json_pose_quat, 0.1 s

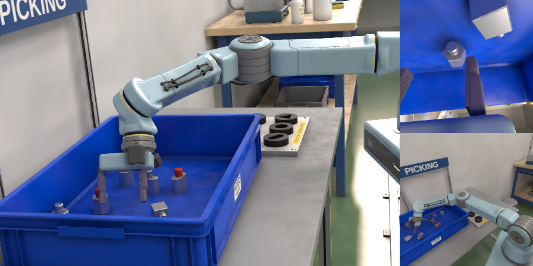R 735 208 67, 6 49 -87, -100 9 -1, 69. Base. Camera 652 1331 542, -4 -95 -30, -99 7 -8
{"arm": {"position": [0.735, 0.208, 0.067], "rotation": [0.194, -0.651, 0.714, 0.168], "gripper": 0.069}, "base": [0.000, 0.000, 0.000]}

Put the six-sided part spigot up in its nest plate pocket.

{"arm": {"position": [0.737, 0.210, 0.060], "rotation": [0.231, -0.607, 0.739, 0.180]}}
